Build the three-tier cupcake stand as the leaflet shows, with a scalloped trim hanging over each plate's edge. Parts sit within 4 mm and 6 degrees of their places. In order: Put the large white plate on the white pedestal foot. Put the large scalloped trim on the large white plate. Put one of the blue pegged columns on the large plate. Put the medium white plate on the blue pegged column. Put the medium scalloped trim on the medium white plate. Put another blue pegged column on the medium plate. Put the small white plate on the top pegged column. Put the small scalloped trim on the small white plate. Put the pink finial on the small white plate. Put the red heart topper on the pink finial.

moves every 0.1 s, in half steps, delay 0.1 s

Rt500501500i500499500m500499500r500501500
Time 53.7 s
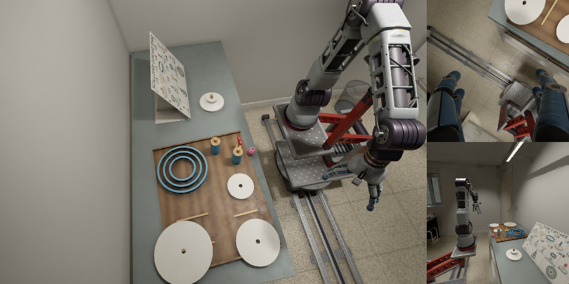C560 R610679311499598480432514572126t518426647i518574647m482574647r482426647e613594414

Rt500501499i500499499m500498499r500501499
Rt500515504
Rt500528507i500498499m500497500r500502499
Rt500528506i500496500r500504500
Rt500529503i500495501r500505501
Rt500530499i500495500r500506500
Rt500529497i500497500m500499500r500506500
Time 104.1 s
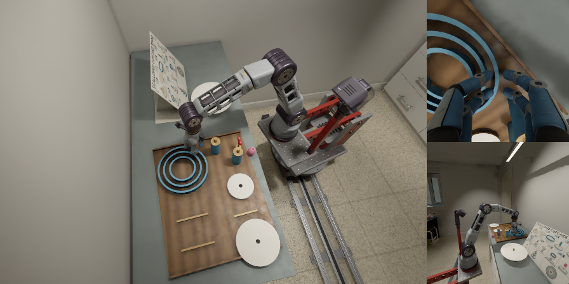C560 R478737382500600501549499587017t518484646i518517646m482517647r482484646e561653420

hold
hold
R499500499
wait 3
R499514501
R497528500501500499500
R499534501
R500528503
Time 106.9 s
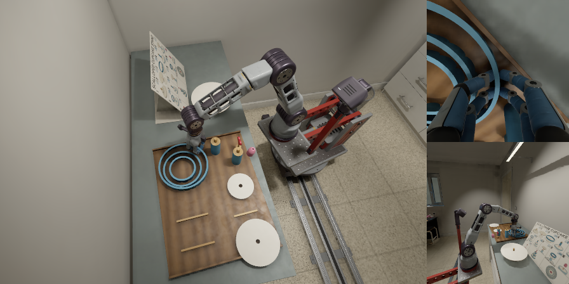C560 R479746385500600502549498587003t518491647i518510647m482508647r482492647e561653420

Rt500510495i500485493m500485492r500515492
Rt500513493i500481490m500481489r500519489
R500494500i500484492
R500480500r500517491
R500468500
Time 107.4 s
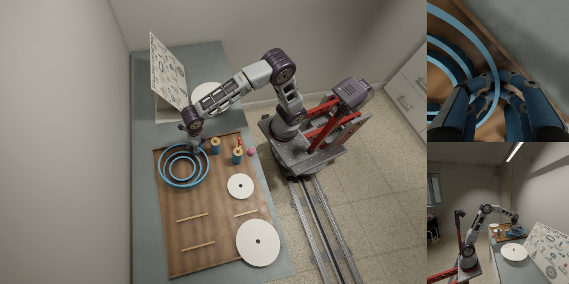C560 R479745385500600502549498587000t518493645i518506645m482506646r482494645e561653420

R500464500t500510495
R500464500
R500468500
R500478500
hold
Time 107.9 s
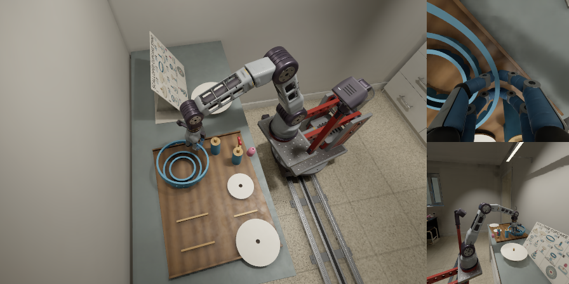C560 R480737385500600502549498587000t518493645i518506645m482506646r482494645e563652421

hold
hold
hold
R500478506
R497452511
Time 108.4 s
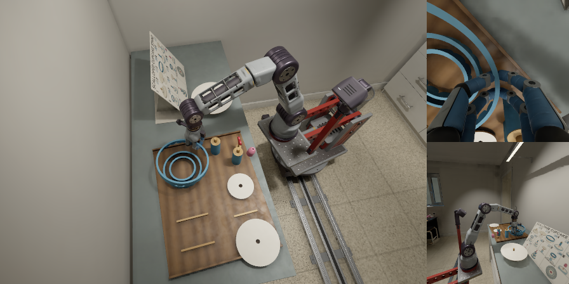C560 R479736385500600502549498587000t518493645i518506645m482506646r482494645e563652421

R497422520501498501500
R497406523
R496394528501496501500
R495396532
R496404548503494500500
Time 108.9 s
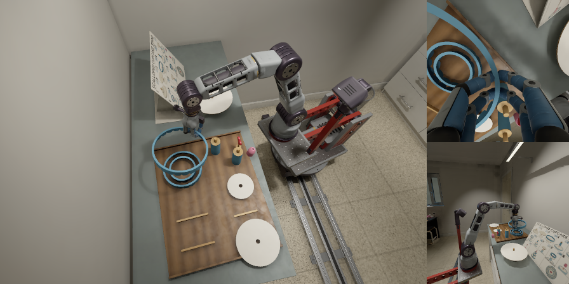C560 R479714391499600503547498588000t518493645i518506645m482506646r482494645e566650424

R495418568506492500500
R498446588507488499500
R500470602510488499500
R501490609510486499500
R504500609510486499500
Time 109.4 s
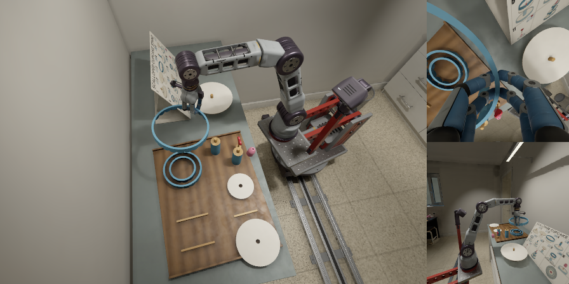C560 R478699409499600507541494591000t518493645i518506645m482506646r482494645e568648430

R509506611510488496500
R513506609510490496500
R518506609510490496500
R524508607509490495500
R530510607509490495500
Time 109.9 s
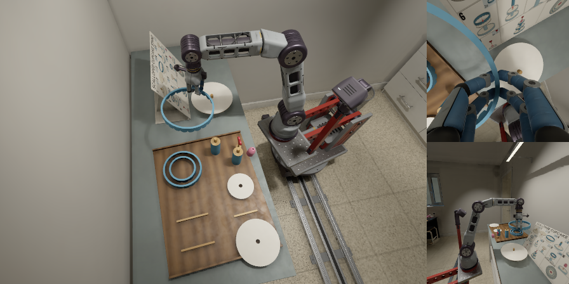C560 R481700440501599516530485594000t518493645i518506645m482506646r482494645e574646437

R533516604507492496500
R537524600507492496500
R539534596506492494500
R543546589506494494500
R546552586506494494500
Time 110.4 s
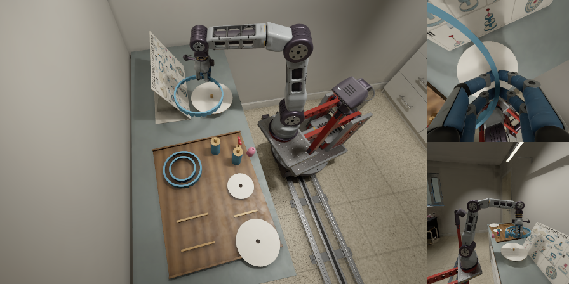C560 R490706466504598521522479595000t518493645i518506645m482506646r482494645e581644443

R549558580506494497500
R548560576506494497500
R541558563503494497500
R528556550503496497500
R518548530
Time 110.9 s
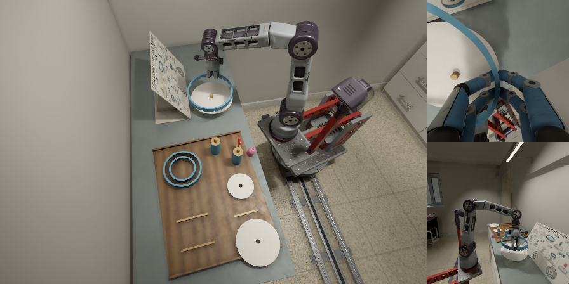C560 R502721485506597524516475595000t518493645i518506645m482506646r482494645e587642445

R507542513i500486493m500482490
R501524504
R500510500
hold
hold
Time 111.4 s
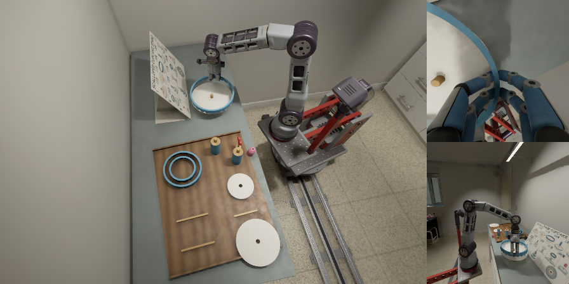C560 R503728488506597525516474595000t518493645i518506645m482506646r482494645e586643446

R497508500501500501500
R496516501503500500500
R498520504503500500500
R500520506
R501520507
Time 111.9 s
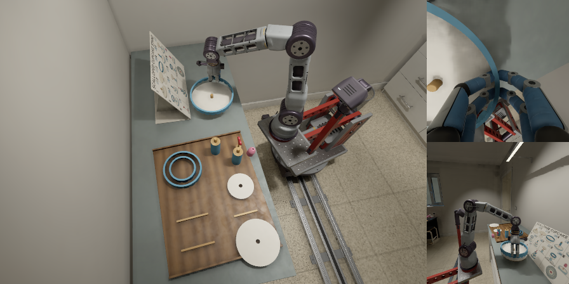C560 R503731488506596527516472595000t518493645i518506645m482506646r482494645e585643446

R500520506
R501518504
R500518503
hold
R500504500
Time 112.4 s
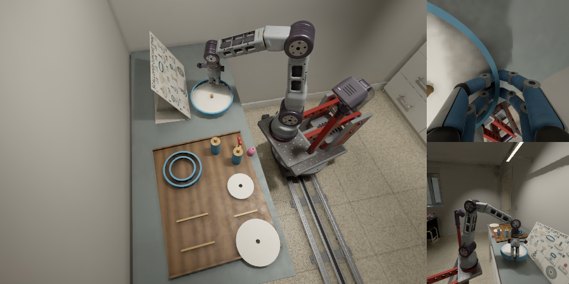C560 R503736490506596527516472595000t518493645i518506645m482506646r482494645e584643447

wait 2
Rt500508496i500489495m500486493r500513494
R500498500t500503499i500496499m500495498r500505498
Rt500499500i500501500m500501500r500499500
R500496500
Rt500499500r500499500
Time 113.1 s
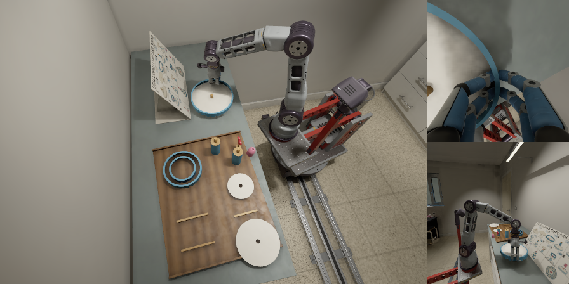C560 R503736490506596527516472595000t518492646i518507646m482507646r482493646e584643447

R500496500i500501500m500500499
Rt500497500i500503500m500503500r500497500
R500496500t500492500i500508500m500510500r500492500
Rt500489500i500510500m500512500r500489500
Rt500492501i500508501
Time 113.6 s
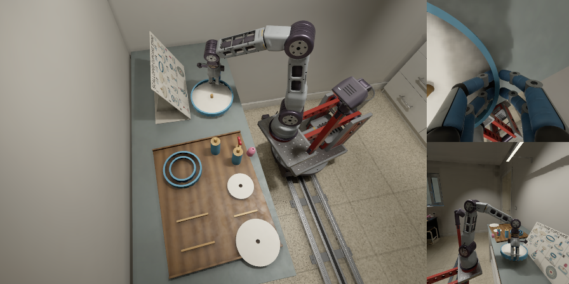C560 R503735490506596527516472595006t518489646i518510645m482510646r482489646e584643447

Ri500505501m500505501r500495501
R500498500
hold
Ri500501500
R500498500t500499500i500503500m500501500r500499500
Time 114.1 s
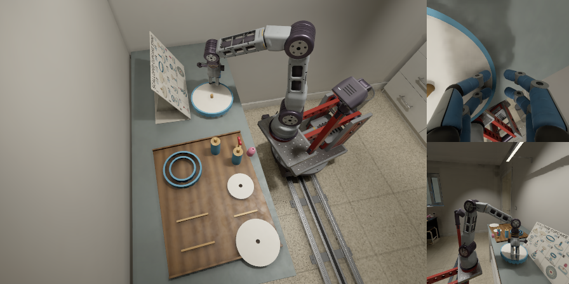C560 R503735490506596527516472595022t518480647i518518646m482520647r482480647e584643447

R500476500t500495500i500506500m500505500r500495500
R499452496500498500500t500492500i500509500m500508500r500492500
R504442472498490507500t500489500i500511500m500511500r500489500
R510448446497482514500t500489500i500512500m500512500r500488500
R514462431495478521500t500488500i500512500m500512500r500488500
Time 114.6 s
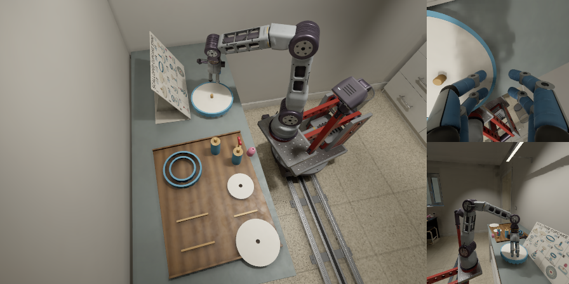C560 R503727488503596527514473595038t518473647i518527646m482526647r482474647e588642445

R512482428494476525500t500491500i500510500m500510500r500490500
R512492431495474530500t500494500
R513492432495474530500
R513492432495474530500
R513492432495474530500
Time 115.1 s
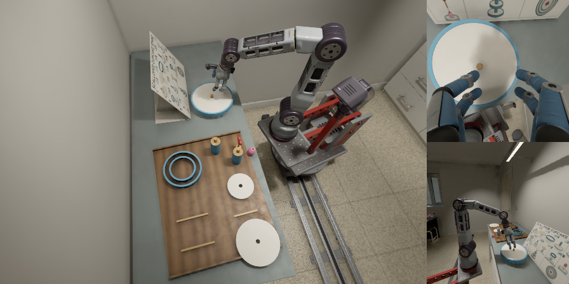C560 R506721468474594520497478598063t518460647i518540646m482539647r482461647e610641439

R515492425492472530500
R515492417491470525500
R514490404488470517500
R513488394487472507500
R514488390484474498500
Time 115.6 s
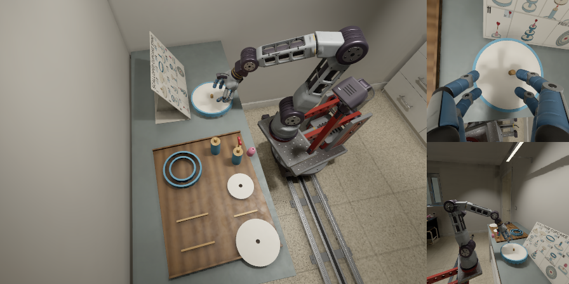C560 R509719446452587504477482596064t518460647i518540646m482540647r482461647e630643439

R514488387485474493500
R514488387486476491500
R513488386486476494500
R514488387487478498500
R514488387487478501500
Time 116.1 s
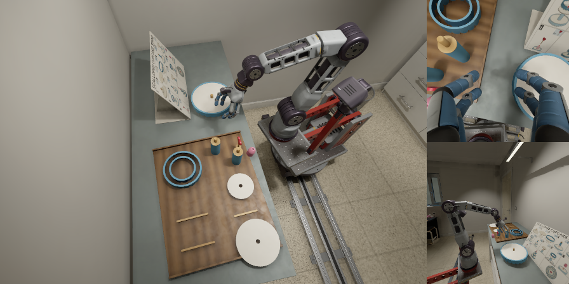C560 R512716420456589487458493591064t518460647i518540646m482540647r482461647e631644445

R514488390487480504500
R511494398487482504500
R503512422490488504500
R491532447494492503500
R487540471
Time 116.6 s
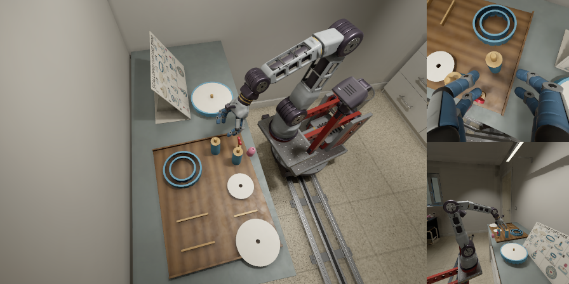C560 R515716393456585471444499583064t518460647i518540646m482540647r482461647e627643450

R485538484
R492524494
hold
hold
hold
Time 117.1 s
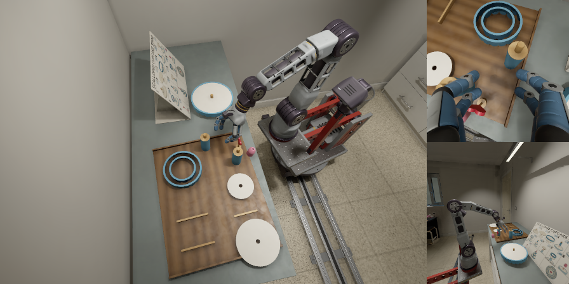C560 R513722390456585470443500582064t518460647i518540646m482540647r482461647e621642448

hold
R483500508497500503500
R467502518496500504500
R457504524497500506500
R457504524497500506500
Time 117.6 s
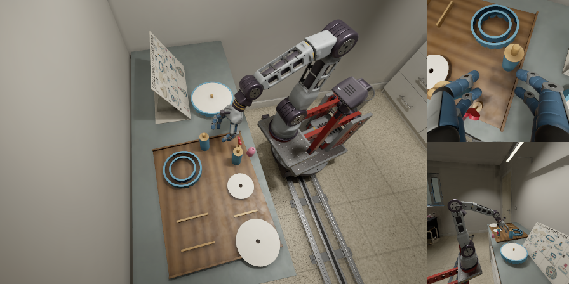C560 R508722392455584469443500582064t518460647i518540646m482540647r482461647e620642446

R460504522497500506500
R466504519497500506500
R478502512
hold
hold
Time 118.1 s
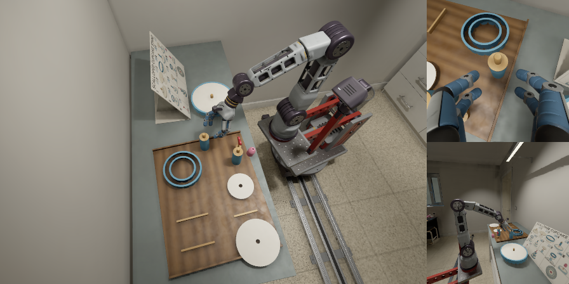C560 R500723396452581467443500582064t518460647i518540646m482540647r482461647e615641443

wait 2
R489514494
R478530488
R471542484
R474542484
R476540484
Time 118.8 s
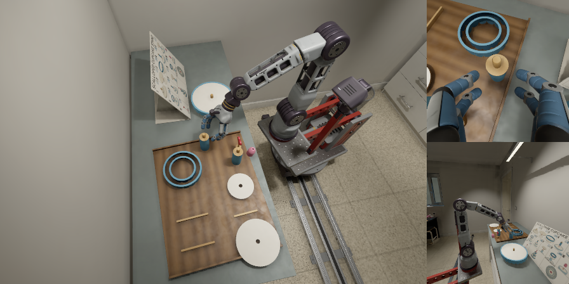C560 R496727394452581467443500582064t518460647i518540646m482540647r482461647e610641441

R482532487
R489518491
hold
R500500500
hold
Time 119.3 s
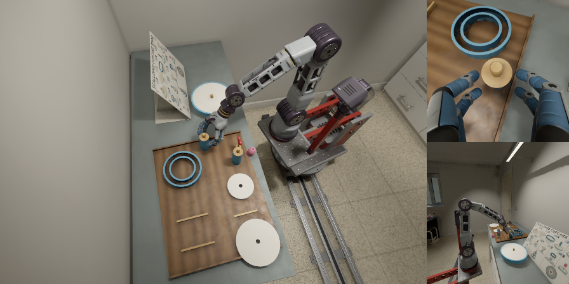C560 R492734392452581467443500582064t518460647i518540646m482540647r482461647e602641439

Rt500502500i500498500m500498500r500502500
Rt500505500i500495500m500495500r500505500
Rt500509500i500491500m500491500r500509500
Rt500511500i500489500m500489500r500511500
Rt500501500i500498500m500498500r500502500
Rt500506499i500491499m500491498r500509498
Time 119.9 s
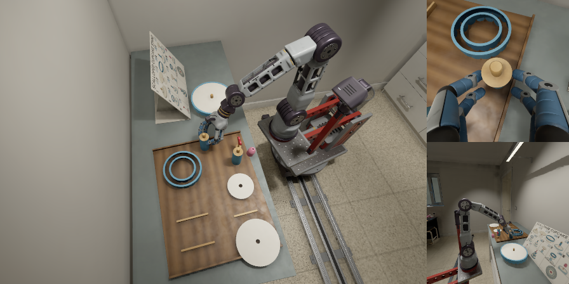C560 R492734392452581467443500582048t518468647i518533647m482532647r482468647e602641439

Rt500513497i500482496m500482495r500518495
Rt500520494i500473492m500473491r500527491
hold
Rt500518494i500476492m500487496r500512496
R500496500t500514497i500481495m500501502r500499502
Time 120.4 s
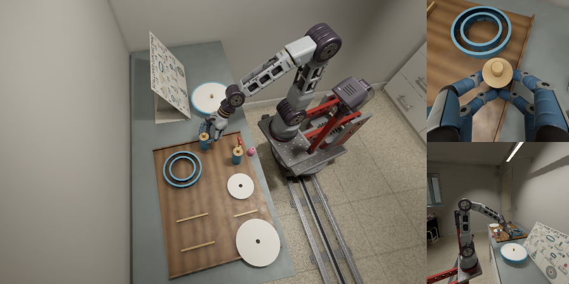C560 R492734392452581467443500582038t518473646i518527646m482508640r482492640e602641439

R500482500t500510498i500486497m500507504r500493504
R500464500t500508499i500489498m500510504r500490504
R500458500t500506499i500491499m500511504r500490504
R500462500t500505499i500493499m500509503r500491503
R500478500t500504499i500494499m500507502r500493502
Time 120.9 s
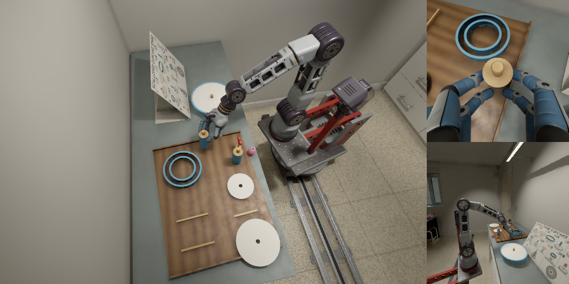C560 R492728392452581467443500582039t518473647i518528647m482515644r482485644e605641440

Ri500495499m500505501r500495501
Rt500503500r500496501
Rt500503499i500496499m500503500
R500498503t500504499i500494499m500501500r500499500
R502490517500506500500r500501500
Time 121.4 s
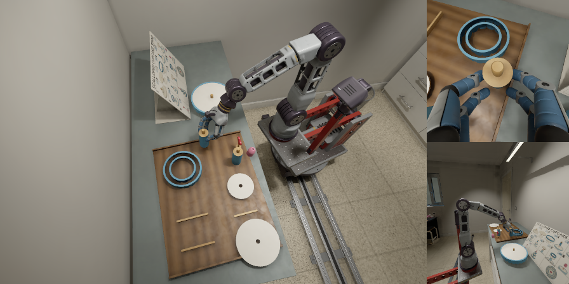C560 R492726392452581467443500582041t518472647i518529647m482523646r482477646e606641440

R505478537500512500500t500506499i500492498m500497499r500503499
R510464560500518500500t500507499i500490498m500495499r500504499
R511456575500524500500t500507498
R513452587500528500500i500491498m500498500
R513456589500530500500t500505498i500493498m500501500r500499500
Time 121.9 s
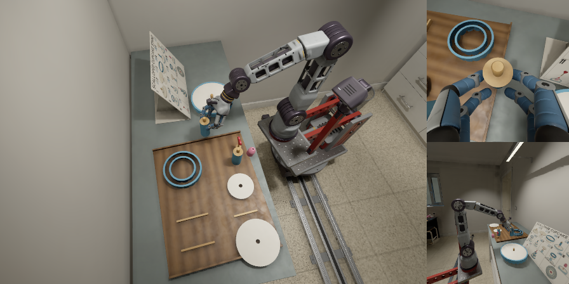C560 R494718405447581474455500589040t518473647i518528647m482519645r482480645e614641442

R513464592501534499500t500504500i500494499m500503501r500497501
R513472592501536499500t500503500i500495499m500504501r500496501
R515478594501536499500t500504499i500494498m500502500r500498500
R515480594503536500500i500494499m500501500r500499500
R513486595503536500500t500504499i500495499m500501500r500499500
